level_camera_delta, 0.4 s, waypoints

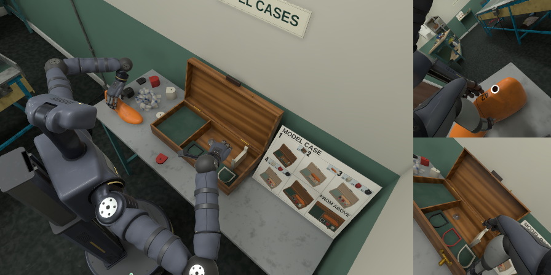R 42 911 553, 7 98 16, 38 -17 91, 96, tips 15 -12 123, 21 106 124, 4 106 125, -13 107 122, -28 104 102. L -490 1056 1012, 0 100 0, 64 0 77, 60, tips 16 -13 125, 21 -87 126, 4 -89 125, -12 -91 122, -28 -93 108. Base. Camera 1122, 0 81 59, 100 0 0

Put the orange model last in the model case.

R501500499500500500500t500500500i500500500r500500500 L500521500500500500512t500510500i500497499m500499500r500500500l500500500 B500500500
